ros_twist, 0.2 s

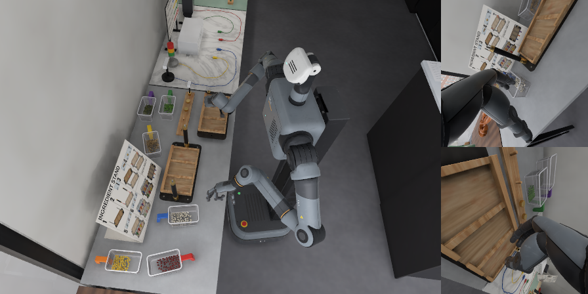R 315 -442 118, -46 -59 -67, 89 -31 -34, 32, tips 17 23 124, 26 70 124, 6 71 124, -13 40 67. L 356 208 154, 12 42 -90, -95 30 2, 96, tips 17 13 122, 29 -106 123, 6 -107 125, -13 -40 67. Base. Camera 488 742 1462, -10 -54 -84, -99 12 5

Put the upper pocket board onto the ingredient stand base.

right_twist: {linear: {x: 0.000, y: 0.000, z: 0.000}, angular: {x: 0.00, y: 0.00, z: 0.00}}
right_gripper: {position: 0.032}
right_thumb: {thumb_x: 0.000, thumb_y: 0.000, thumb_z: 0.000}
right_index: {index_x: 0.000, index_y: 0.000, index_z: 0.000}
right_middle: {middle_x: 0.000, middle_y: 0.000, middle_z: 0.000}
right_ring: {ring_x: 0.000, ring_y: 0.000, ring_z: 0.000}
left_twist: {linear: {x: -0.037, y: -0.238, z: -0.045}, angular: {x: -1.34, y: 0.38, z: 1.16}}
left_gripper: {position: 0.096}
left_thumb: {thumb_x: 0.000, thumb_y: 0.000, thumb_z: 0.000}
left_index: {index_x: 0.000, index_y: 0.000, index_z: 0.000}
left_middle: {middle_x: 0.000, middle_y: 0.000, middle_z: 0.000}
left_ring: {ring_x: 0.000, ring_y: 0.000, ring_z: 0.000}
cmd_vel: {linear: {x: 0.000, y: 0.000}, angular: {z: 0.00}}
